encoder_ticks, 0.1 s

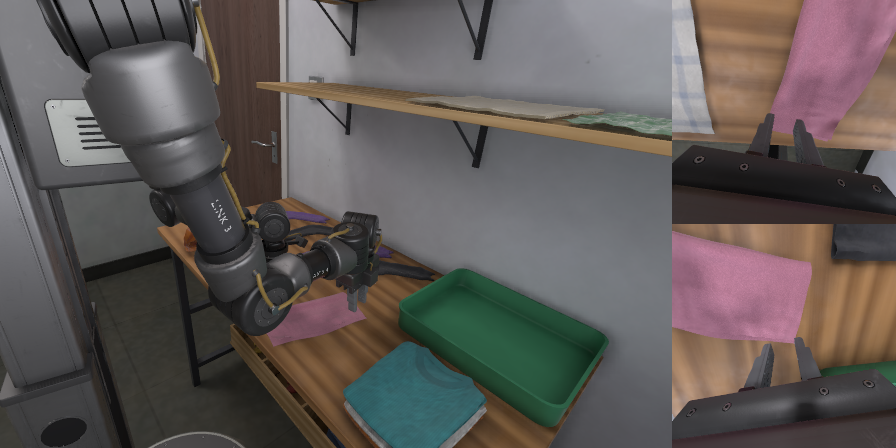R joints 13 -5 -18 82 -24 -89 -69, 481 -80 52, 10 5 -99, 92 37 11, 30. L joints 8 3 -67 97 53 -102 16, 301 18 52, 0 -1 -100, 4 -100 1, 28. Torso joints 935. Base. Camera 57 -663 585, 47 78 -41, 87 -49 5
2193,1989,1847,2981,1771,1031,1259,30,2143,2085,1281,3152,2656,892,2235,28,935,0,0,2048

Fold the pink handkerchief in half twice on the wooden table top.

2181,1997,1849,2997,1802,1039,1301,34,2152,2088,1268,3153,2656,885,2249,33,935,0,0,2048
